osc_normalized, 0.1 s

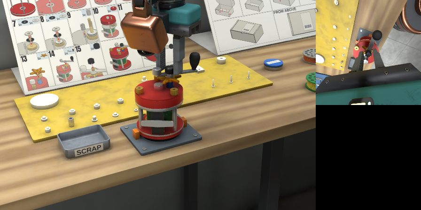R 577 278 146, 0 0 -100, -97 -25 0, 27. Base. Camera -62 898 515, 66 -60 -45, -69 -73 -3

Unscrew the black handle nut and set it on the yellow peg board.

[0.000, 0.000, 0.000, -0.001, 0.000, -0.326, 0.48, 0.000, 0.000, 0.000]
